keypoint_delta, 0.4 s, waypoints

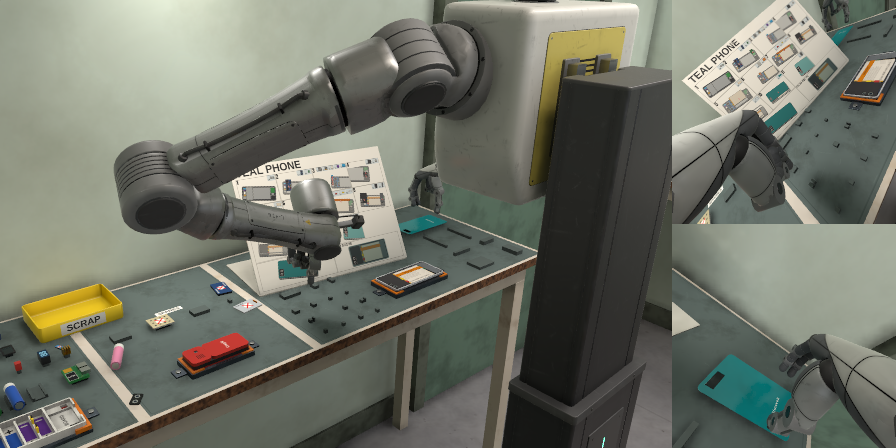R 273 635 1756, 0 100 1, -63 -1 78, 63, tips 12 11 134, 26 90 135, 7 91 135, -11 44 72. L -43 599 1197, 0 100 0, 25 0 -97, 0, tips 23 -48 87, 19 -52 135, 6 -47 80, -11 -43 72. Base. Camera 697, 1 37 93, 100 -2 0

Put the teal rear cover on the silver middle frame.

R482539483501502500494500505t500500500i500500500m500500500 L500500500t500500501i500499500m500500500r500500500 B500500500
